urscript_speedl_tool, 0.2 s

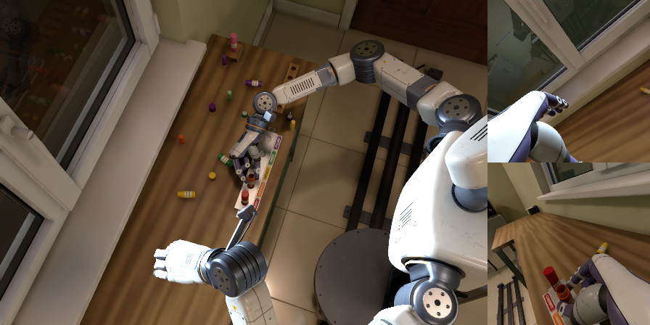R 28 1314 531, 28 58 -76, -93 -1 -35, 8, tips 15 31 124, 15 61 126, 7 45 63, -10 42 56, -22 41 51. L -97 972 204, 0 100 0, 94 0 -33, 96, tips 15 12 123, 21 -106 124, 4 -106 125, -13 -107 122, -28 -104 102. Base. Camera 2144, 1 92 40, 100 -1 0

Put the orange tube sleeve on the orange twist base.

speedl(in_tool([-0.022, -0.001, 0.015, 0.00, 0.00, 0.00]), a=5) # right
rq_move(255) # right
set_thumb([0.000, 0.000, 0.000]) # right
set_index([0.000, 0.000, 0.000]) # right
set_middle([0.000, 0.000, 0.000]) # right
set_ring([0.000, 0.000, 0.000]) # right
set_little([0.000, 0.000, 0.000]) # right
speedl(in_tool([0.000, 0.000, 0.000, 0.00, 0.00, 0.00]), a=5) # left
rq_move(0) # left
set_thumb([0.000, 0.000, 0.000]) # left
set_index([0.000, 0.000, 0.000]) # left
set_middle([0.000, 0.000, 0.000]) # left
set_ring([0.000, 0.000, 0.000]) # left
set_little([0.000, 0.000, 0.000]) # left
set_base([0.000, 0.000, 0.00])
